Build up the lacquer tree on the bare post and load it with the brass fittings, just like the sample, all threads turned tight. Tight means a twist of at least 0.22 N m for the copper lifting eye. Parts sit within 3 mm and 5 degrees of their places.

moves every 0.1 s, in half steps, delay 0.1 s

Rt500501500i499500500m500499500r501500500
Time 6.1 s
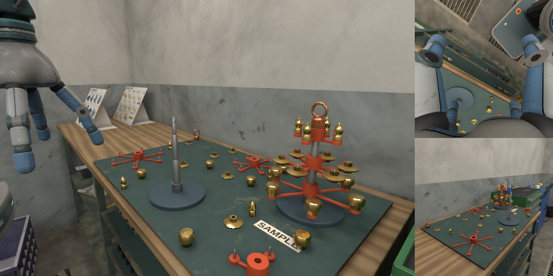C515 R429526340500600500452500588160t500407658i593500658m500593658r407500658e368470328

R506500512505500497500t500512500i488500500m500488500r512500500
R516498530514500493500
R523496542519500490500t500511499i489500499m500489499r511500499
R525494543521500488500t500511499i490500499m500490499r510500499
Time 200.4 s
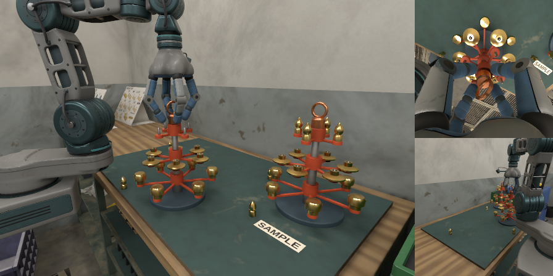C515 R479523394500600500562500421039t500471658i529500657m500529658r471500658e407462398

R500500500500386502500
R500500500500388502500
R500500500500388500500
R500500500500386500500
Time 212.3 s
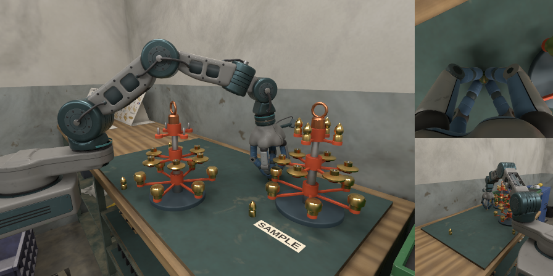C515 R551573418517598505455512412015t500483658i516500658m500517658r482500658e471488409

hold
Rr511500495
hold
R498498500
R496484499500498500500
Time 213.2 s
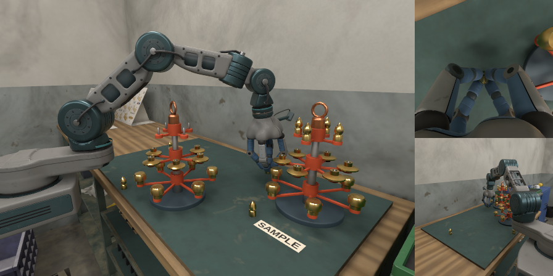C515 R547566416516599506460512409013t500484657i516500657m500516657r484500657e468484408

R429432453500486502500t500509496i487500493m500486493r514500493
R431434443499488504500t500509495i486500492m500486492r515500492
R437434434499488504500
R447434426500488502500
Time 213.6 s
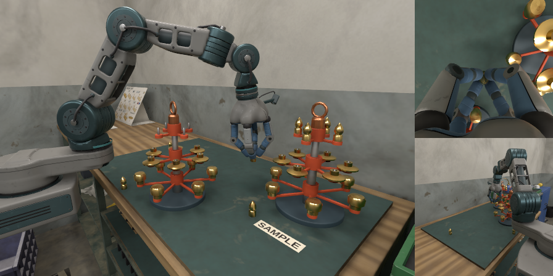C515 R533551406515599507470511405012t500485657i515500657m500516657r484500657e455472404

R455434420500488502500
R455436418500490502500
R452438423500490502500
R436440438500488502500
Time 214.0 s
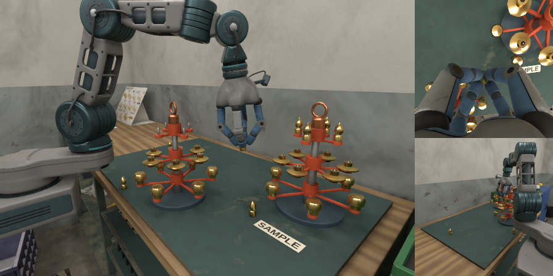C515 R523537389514599508478511403012t500485657i515500657m500516657r484500657e444466397

R420442455500488502500
R406450478500488502500
R400458497501488502500
R403468511501490502500
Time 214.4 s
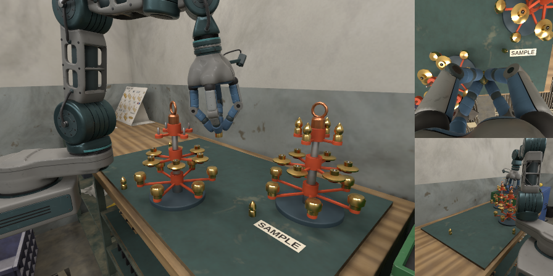C515 R505526381513599509487510401012t500485657i515500657m500516657r484500657e431461395

R412476515500490502500
R433484515500492502500
R455490510501494502500
R479496503
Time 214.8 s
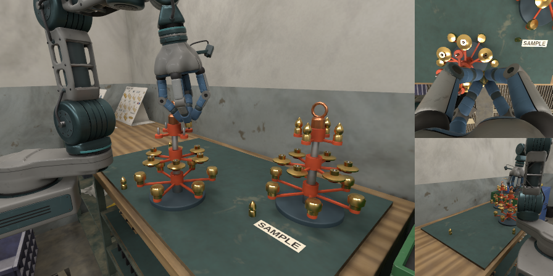C515 R487521385513599509494510401012t500485657i515500657m500516657r484500657e415460400

hold
Rt500507497i489500494m499488494r512500494
Rt500505498i491500496m499490495r510500495
Rm499490495
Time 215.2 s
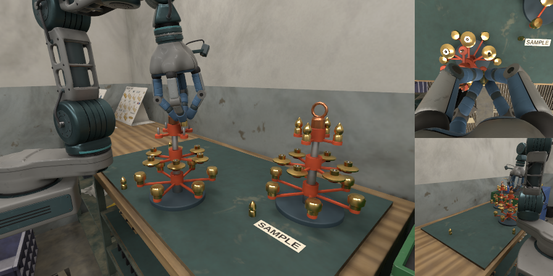C515 R487521385512599510494511401013t500484657i515500657m500516657r484500657e415460400

Rm499490495
Rm499490495
R500502500
hold
hold
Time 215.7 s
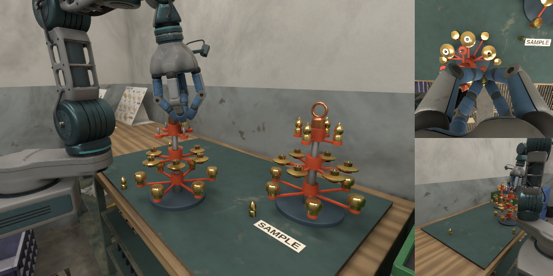C515 R487521385512599510494511401013t500484657i516500657m500516657r484500657e415460400

hold
R500502502498500500500
R500506502
R501512504
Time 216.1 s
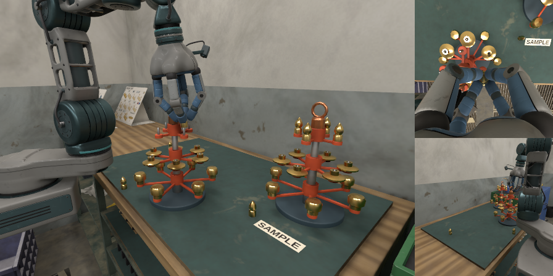C515 R487522385512599509494510401013t500484657i516500657m500516657r484500657e414460401

R501518502
R500520500
R500518500
R500510500i490499495m499490495r510499495
